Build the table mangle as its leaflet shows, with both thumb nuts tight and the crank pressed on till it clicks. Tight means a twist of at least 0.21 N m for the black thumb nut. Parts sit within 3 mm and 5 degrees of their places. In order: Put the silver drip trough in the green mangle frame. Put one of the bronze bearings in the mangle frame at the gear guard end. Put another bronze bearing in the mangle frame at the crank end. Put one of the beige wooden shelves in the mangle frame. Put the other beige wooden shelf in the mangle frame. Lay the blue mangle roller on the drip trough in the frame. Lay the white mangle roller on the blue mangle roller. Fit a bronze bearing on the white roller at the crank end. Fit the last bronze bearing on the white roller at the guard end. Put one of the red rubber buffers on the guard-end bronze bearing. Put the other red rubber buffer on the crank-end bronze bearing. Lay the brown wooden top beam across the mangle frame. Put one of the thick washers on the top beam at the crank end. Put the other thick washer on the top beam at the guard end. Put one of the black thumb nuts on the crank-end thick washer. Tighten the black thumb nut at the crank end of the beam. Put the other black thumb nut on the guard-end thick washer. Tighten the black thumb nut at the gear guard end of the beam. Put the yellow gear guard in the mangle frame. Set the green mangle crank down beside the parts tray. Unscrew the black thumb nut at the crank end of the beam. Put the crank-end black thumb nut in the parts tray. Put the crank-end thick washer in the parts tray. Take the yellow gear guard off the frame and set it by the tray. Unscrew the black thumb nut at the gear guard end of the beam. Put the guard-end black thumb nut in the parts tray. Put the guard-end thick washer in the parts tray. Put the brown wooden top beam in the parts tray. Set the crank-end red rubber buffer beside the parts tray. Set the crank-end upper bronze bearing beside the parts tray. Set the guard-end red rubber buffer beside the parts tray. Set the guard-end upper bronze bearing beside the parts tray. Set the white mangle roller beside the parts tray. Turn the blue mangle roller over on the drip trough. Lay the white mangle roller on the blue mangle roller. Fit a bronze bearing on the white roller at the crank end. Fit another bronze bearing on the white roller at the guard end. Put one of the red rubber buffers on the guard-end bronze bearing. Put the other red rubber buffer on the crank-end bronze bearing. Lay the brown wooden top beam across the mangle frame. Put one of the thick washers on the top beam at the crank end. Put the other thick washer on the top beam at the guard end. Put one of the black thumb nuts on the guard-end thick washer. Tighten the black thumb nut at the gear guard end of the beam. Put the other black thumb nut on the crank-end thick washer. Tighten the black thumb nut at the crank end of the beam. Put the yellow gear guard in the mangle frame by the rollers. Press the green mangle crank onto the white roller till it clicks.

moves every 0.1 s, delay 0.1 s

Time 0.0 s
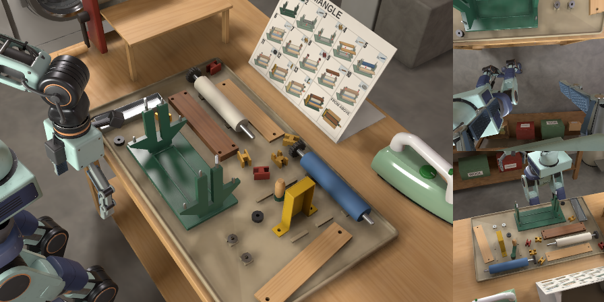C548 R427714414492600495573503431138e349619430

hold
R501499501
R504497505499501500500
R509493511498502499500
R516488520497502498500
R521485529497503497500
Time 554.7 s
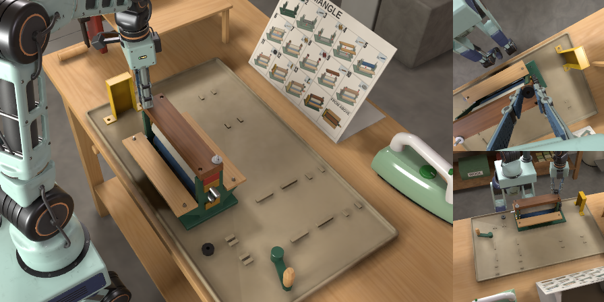C548 R447721492500600499492501600028e418618416

R500500500500555500500
R500500500500555500493
R500500500501554500504
R500500501501555500500
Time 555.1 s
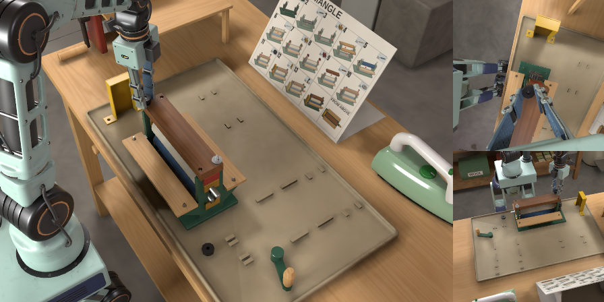C548 R447722491500600499567500574028e417618416

R500500501501556500500
R500500501501555500500
R500500501501555500500
R500500501501555500500
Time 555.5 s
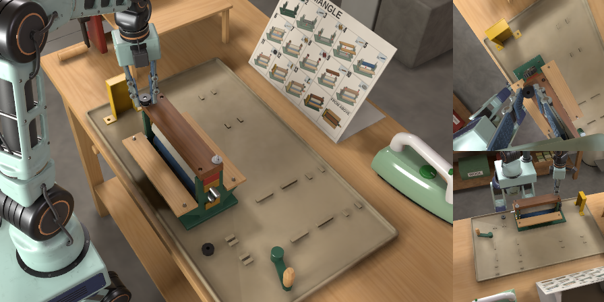C548 R447722491500600499600500500028e417618416

R501500501501554500500
R501500501501555500500e496500502
R501500501501555500500
R501500501501556500500
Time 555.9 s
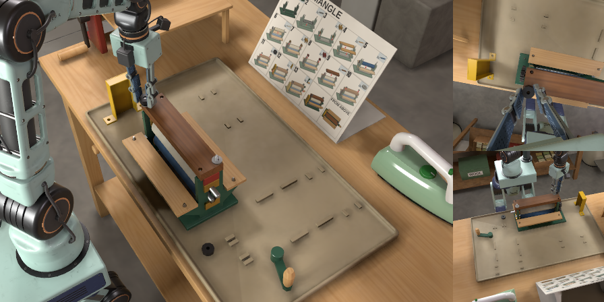C548 R447722491500600499576499435028e416617417

R501500501501556500500
R502500501501555500500
R502500501501555500500
R502500501501554500500
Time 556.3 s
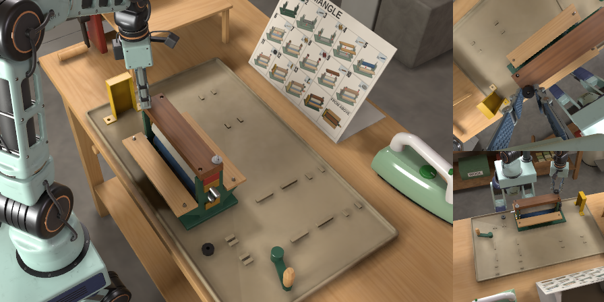C548 R447722492500600499503499400028e415618417

R502500500501555500500
R502500500501555500500
R502500500501556499500
R501500500500555499500
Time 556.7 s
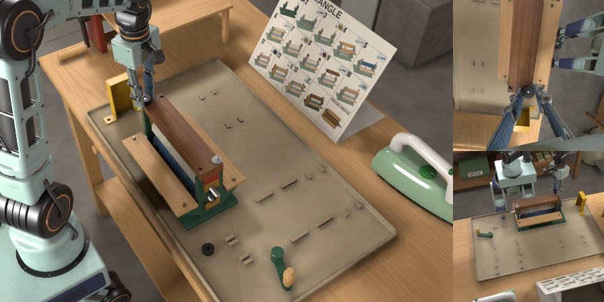C548 R447722492500600499429499430028e415618417

R501500500500555500500
R501500499500556500500
R501499499500552500500
R501499499500531500500
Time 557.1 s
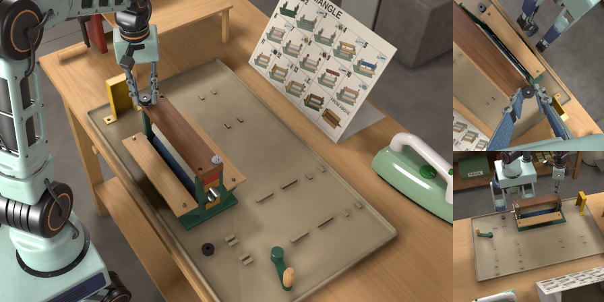C548 R447722492500600499400500503028e415618418

R501499499500511500500
hold
hold
R501499499500494500514
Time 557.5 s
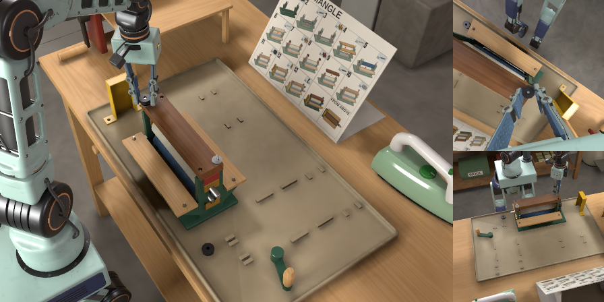C548 R447722492500600499401500512028e415618418

R501499499500486500507
R500500500500469500500
R499500501500454500500
R500500500500446500500
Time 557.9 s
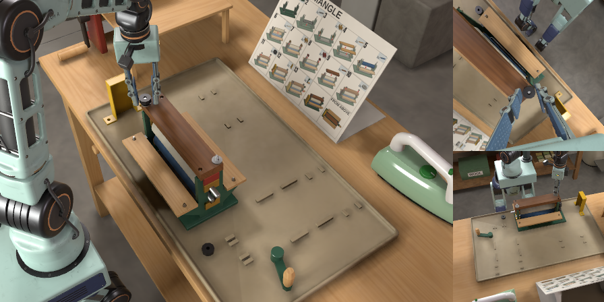C548 R447722492500600499408500460035e415618418

R500500500500446500500
R500500500500445500500
R500500500500445499500
R500500500500446499500
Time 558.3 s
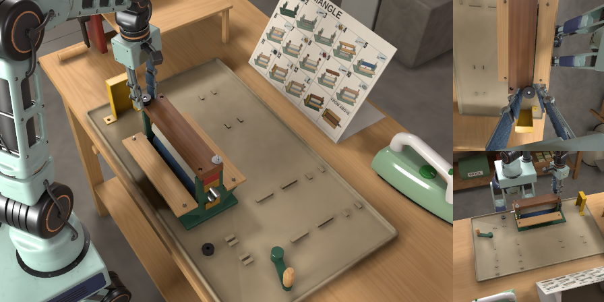C548 R448722492501600500466500406035e415617417

R499500500499445500500
R500501500499446500500
R501501500499445500500
R500500500500446500500
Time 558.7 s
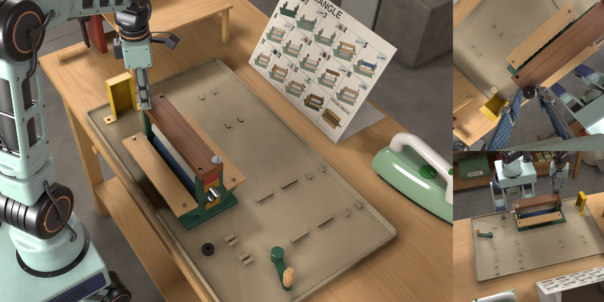C548 R447722492500600499546499411035e416618417

R500500500500446500500
R500500500499446500500
R500500500499445500500
R500500500500445500500
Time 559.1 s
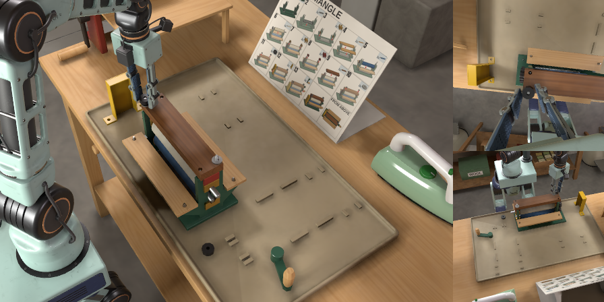C548 R447722492500600499596500472035e416618417

R500500499500446500500
R500500500500446500500
R500500500499445500500
R500500500499445499500
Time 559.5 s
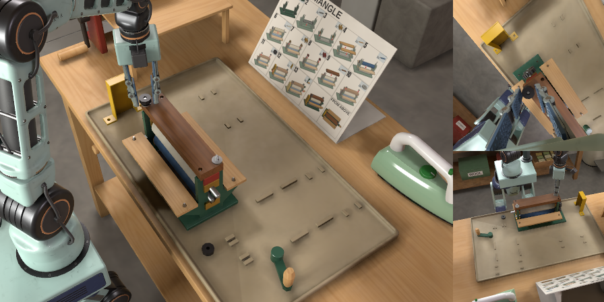C548 R448722492500600499591500542035e417618417

R500500500500449500482
R500500500500469500500
R500500500500493500500
R500500501500520500500
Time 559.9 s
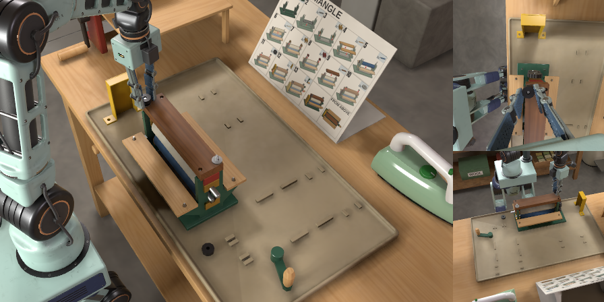C548 R447722491500600499565501576027e417618417

R500500501501542500500
R500500501501552500500
R500500501501554500500
R500500501501553500500
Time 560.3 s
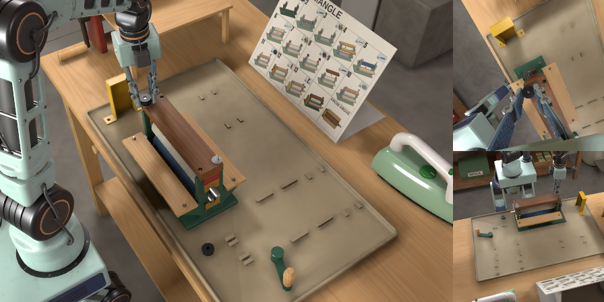C548 R447722491500600499599500510026e417618417

R501500501501553500500
R501500501501553500500
R501500501501553499500
R501500501501553499500
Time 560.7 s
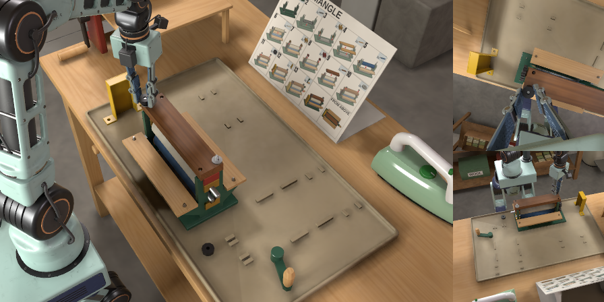C548 R447722491500600499577500436026e416618417

R501500501501553499500
R502500501501553499500
R502500501501553499500
R502500501501554499500
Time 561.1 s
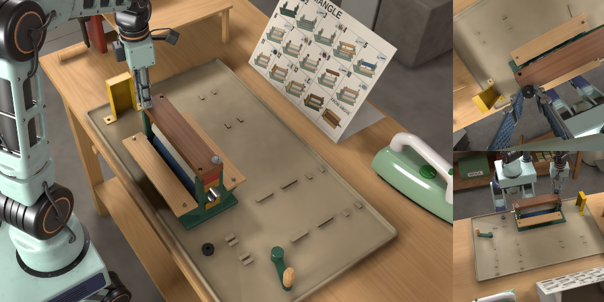C548 R447722492500600499509499400026e416618417

R502500500501553499500
R502500500501554499500
R502500500501551499500
R502500500501541499500
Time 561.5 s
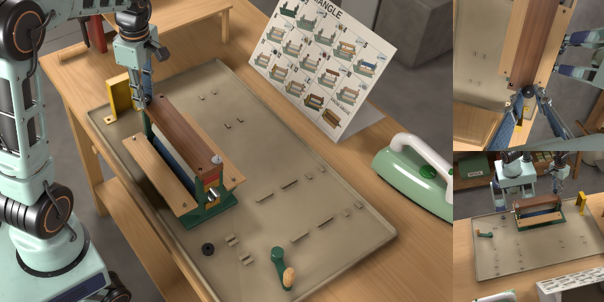C548 R447722492500600499438499422026e416618417

R502500500500530499500
R502500500500525499500
R501500499501522499500
R501500499500513499500
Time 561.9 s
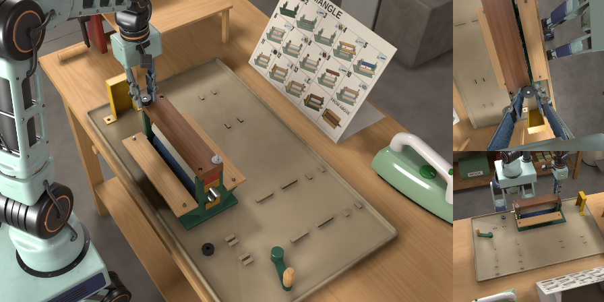C548 R447722492500600499416499446026e415618417

R501500499500505499500
hold
hold
hold
R501500499500502499500
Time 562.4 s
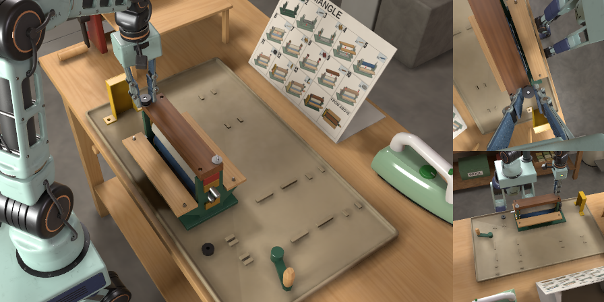C548 R447722492500600499413499450026e415618418

R501500499500511499500
R501500499500519499500
R501500499500523499500
R501500499500522499500
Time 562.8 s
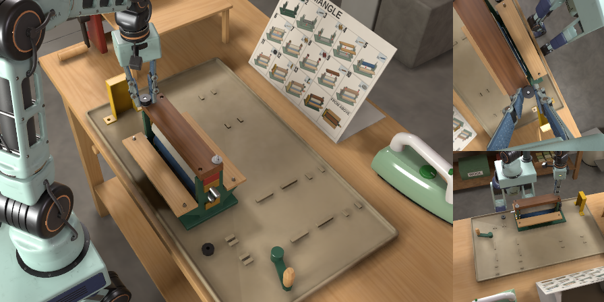C548 R447722492500600499403499475026e415618418

R501500499500514499500
hold
R501500499500502500500
hold
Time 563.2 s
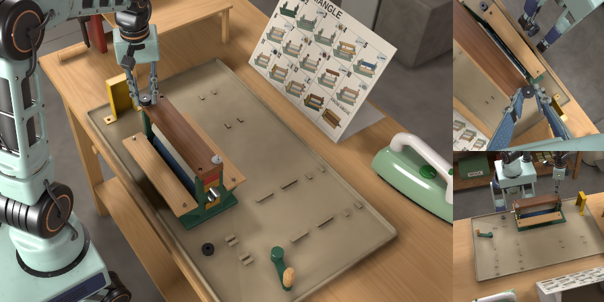C548 R447722492500600499402500482026e415618418

hold
R501500499500501500514
hold
hold
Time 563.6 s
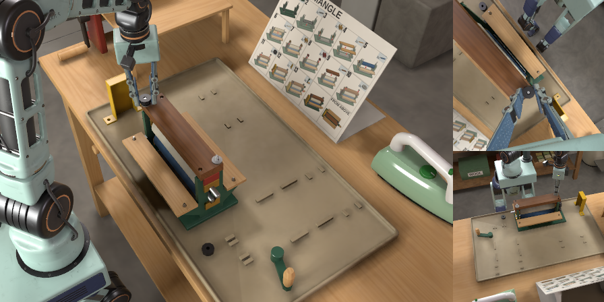C548 R448722492500600499401500483037e415618418

hold
R500498500
R500491499500499500500
R502482496500497500500
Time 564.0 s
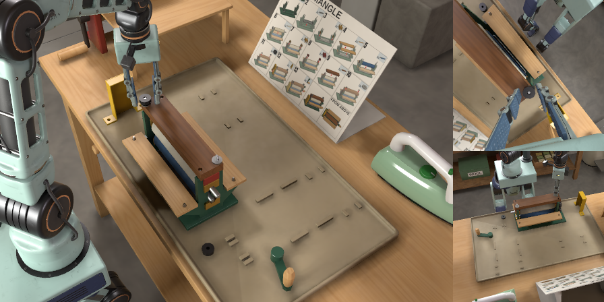C548 R448719491500600499402500482041e415617417

R508477484500492500500
R515477472500488500504
R519486461500485500500
R522496456500484500500
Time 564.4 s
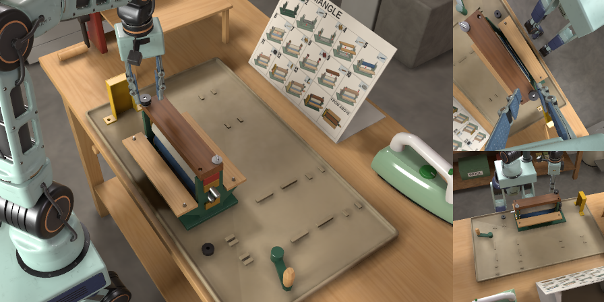C548 R454712478500600500407500464045e412616407

R524502454500483500500
R524502454500484499500e495500475
R524502454499484499500e497501476
R524502454499483500500
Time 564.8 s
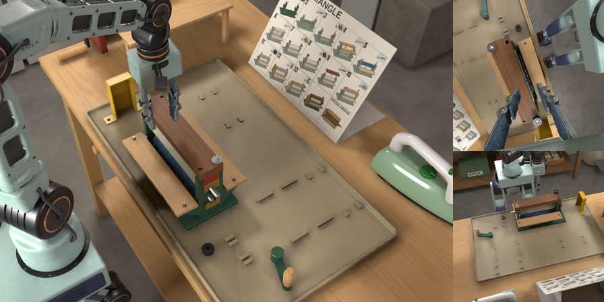C548 R463712461500600501417501445045e409616396

R524503454499484500500
R524503454499484499500
R524502454499484499500
R524503454499484500500
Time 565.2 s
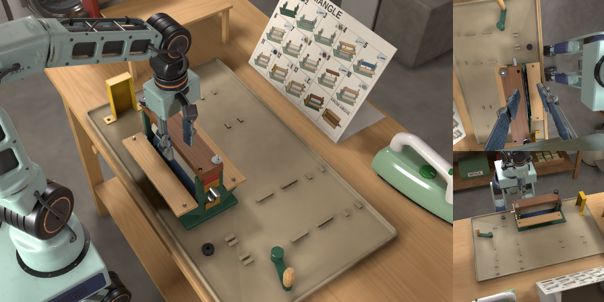C548 R475714438500600501435501424045e407616389

R524505455499484500500
R523509456499483499500
R521520460499483499500
R517531467499484499500
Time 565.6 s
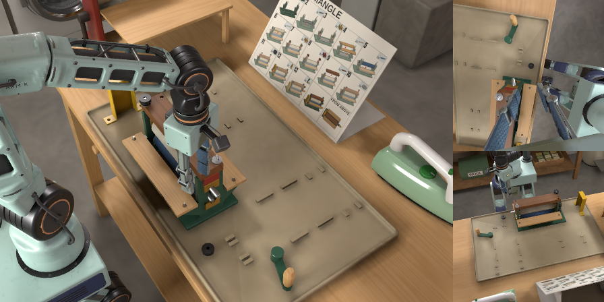C548 R484720420500600501455501411045e408616390

R512542480499484499500
R506548491499484499500
R502551497499484500500
R501550500499484499500
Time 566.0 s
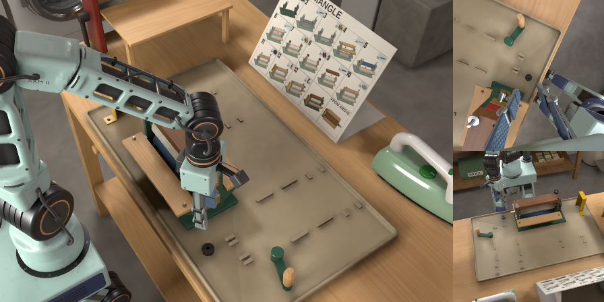C548 R487738416499600501475501403045e417616403

R501547501500485499500
R500542501500486499500
R500532500500490499500
R500523500500493499500
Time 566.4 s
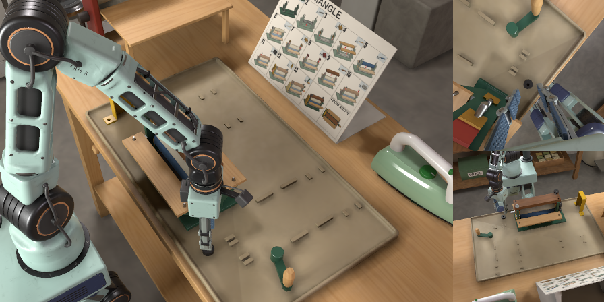C548 R487756416499600501494501400045e429620417

R500514500500496500500
R500509500500498500500
R500504500
R499502500
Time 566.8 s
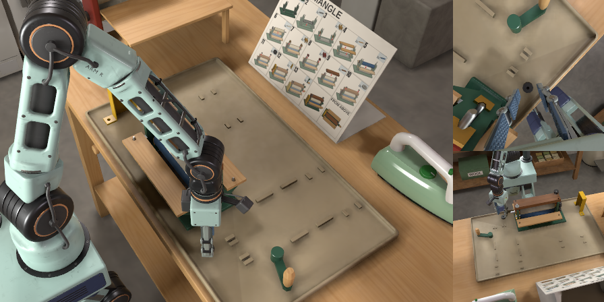C548 R487761416499600501499501400045e433621419

R500501501
hold
hold
hold
R500501500500498500500
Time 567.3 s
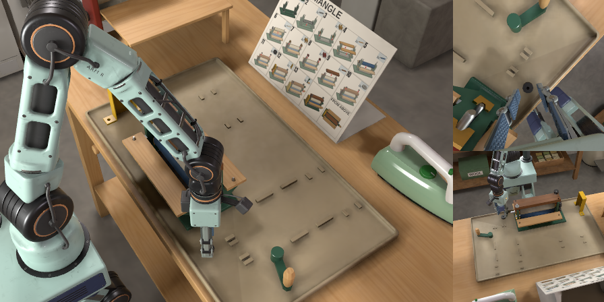C548 R487761416499600501498501400045e433622419

R500502500500495500500
R500504501500491500500
R501506501500488500500
R501507501500487500500
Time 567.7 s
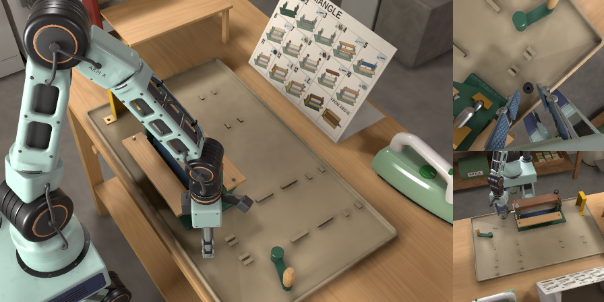C548 R487763416499600501513501401045e435622420

R500507501500487500500
R500509500500491500500
R500511500500495500500
R500510500
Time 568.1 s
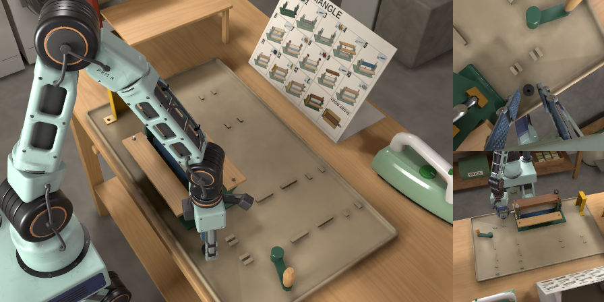C548 R487767417499600501525501403045e439624421

R500507500
R500503500
R500502500
hold
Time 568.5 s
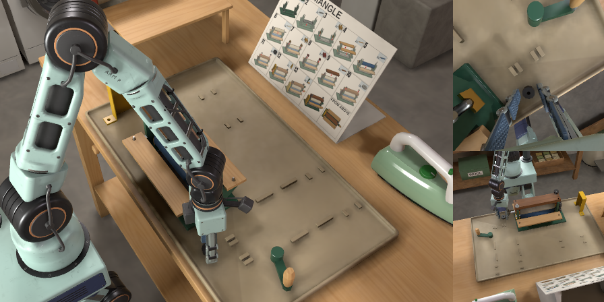C548 R487769417499600501525501403045e441625421

hold
R500500500500500500460
R500500500500500500460
R500500500500500500460
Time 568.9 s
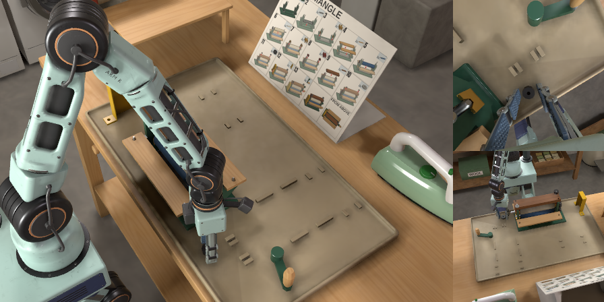C548 R487769417499600501525501403029e441625421

R500500500500500500467
hold
hold
R500499500
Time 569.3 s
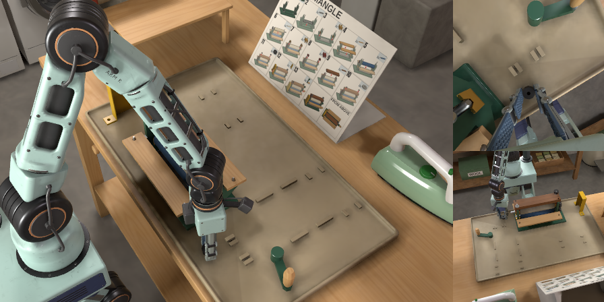C548 R487769417499600501525501403028e441625421

R500494500
R500487500500499500500
R500478500500496500500e480491494
R500470500500492500500
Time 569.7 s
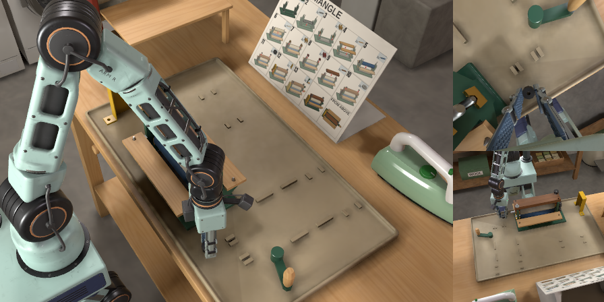C548 R487763416499600501527501404028e436622419

R500462501499487500500
R500456500499484500500
R499453501500483500500
R500452503500482500500
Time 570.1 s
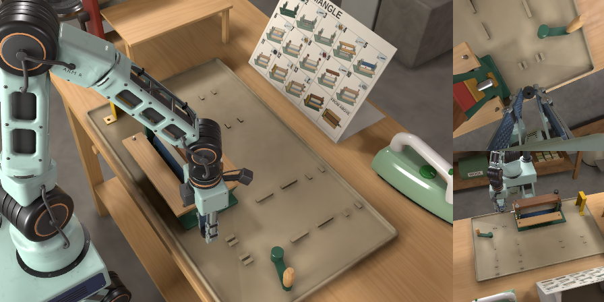C548 R487745417500600500548500412028e421617407

R501454508499482501500
R503455515499482501500
R504460524500483501500
R504464531500482500500
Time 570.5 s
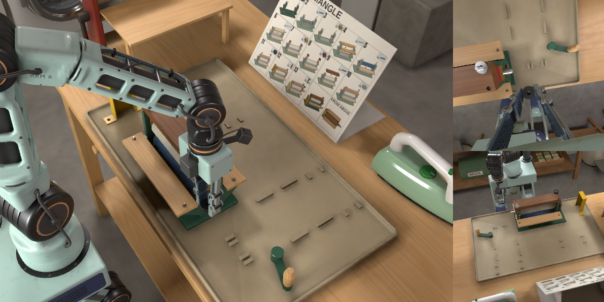C548 R488726423500600500569500428028e413616399

R505469537500482500500
R506473540500482500500
R506479539500484501500
R505485535500486501500
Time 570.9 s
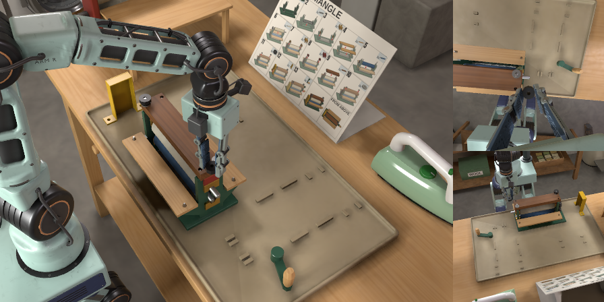C548 R491713441499600499587500450028e415616403

R504497525501490500500
R503506516501494499500
R502508507501497500500
R500507503
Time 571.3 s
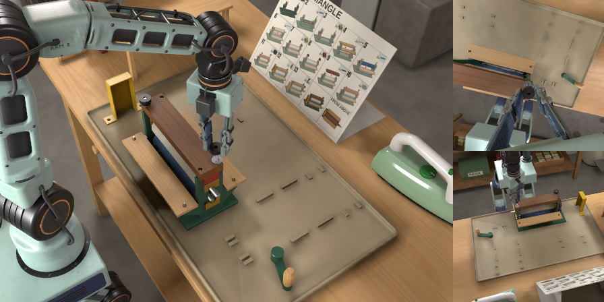C548 R492715447499600500590500457028e418617408

R500504500
R500502500
R500501500
hold
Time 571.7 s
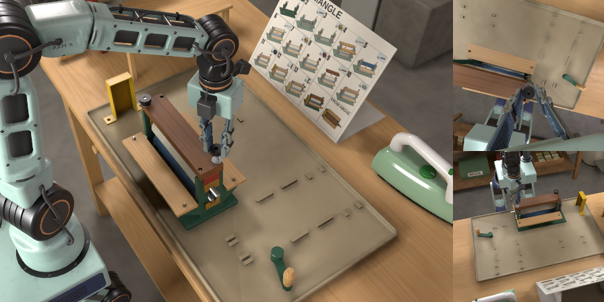C548 R492716447499600500590501457028e418617408

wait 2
R500501500
R500503500
R500504500
R500505500
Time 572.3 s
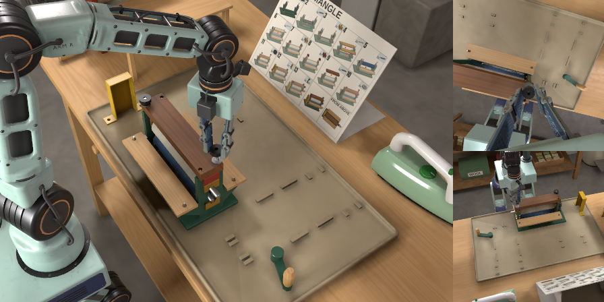C548 R492717447499600500590501457028e418617409

R500505500
R500505500
R500505500
R500505500499500499500
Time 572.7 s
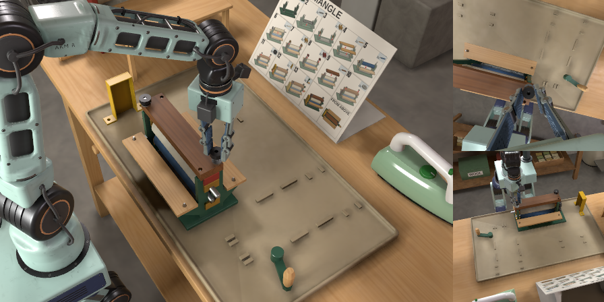C548 R492719447499600500590501457028e419617409

R500505500
R500504500
hold
R500501500
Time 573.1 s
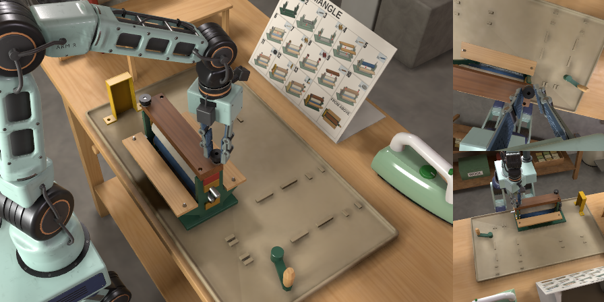C548 R492720447500600499590499457028e419617410

hold
hold
R500501500500522500504
R500501500500543500500
R500501500501551500500
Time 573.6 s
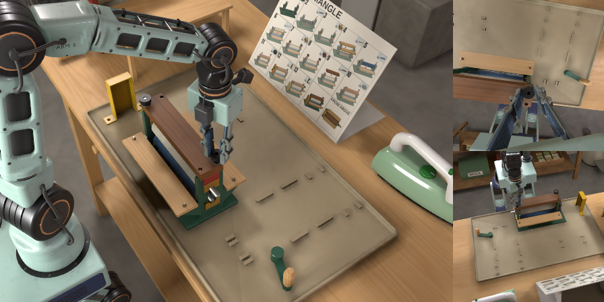C548 R492720447500600499573499432028e419617410

R500501500501552500500
R499501500500552500500
R499501500500552500500
R499501500501551500500
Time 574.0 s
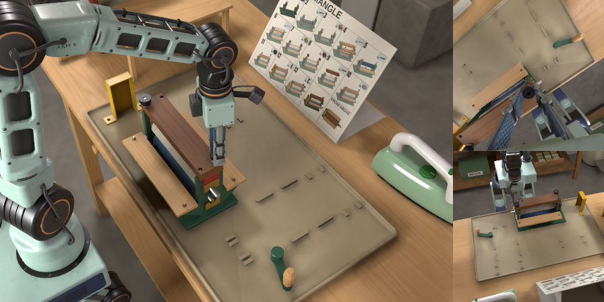C548 R492720446500600499495499400028e419617410

R499501501501552500500
R499501501501551500500
R499501501501551500500
R499501501500551500500
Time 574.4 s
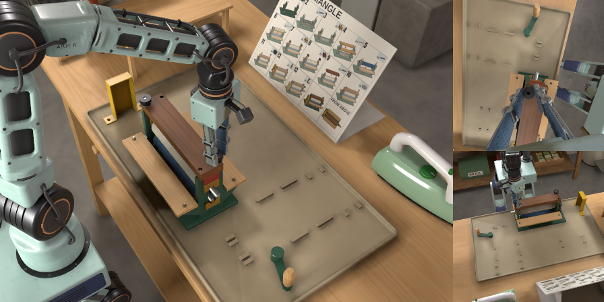C548 R492720446500600499433499425028e419617410

R500501502500551500500
R500501502501551500500
R500501502501552499500
R500501502501551499500e497500504
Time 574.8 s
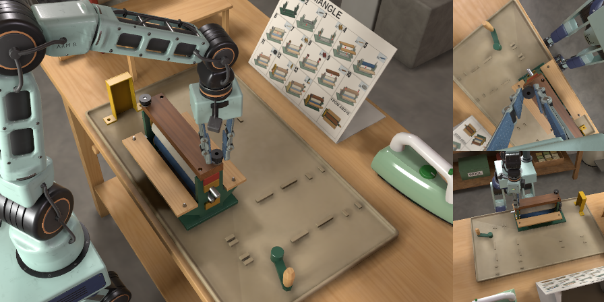C548 R492720446499600499400499493028e419617411

R500501502500552500500
R500501502500552500500
R501501502500548499500
R501501502501530499500
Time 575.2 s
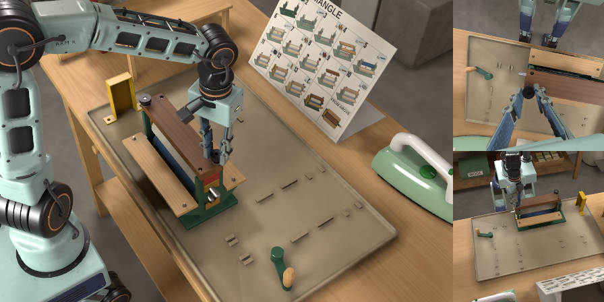C548 R491720446499600499426500567028e418617412

hold
hold
hold
R500500500500500500500
hold
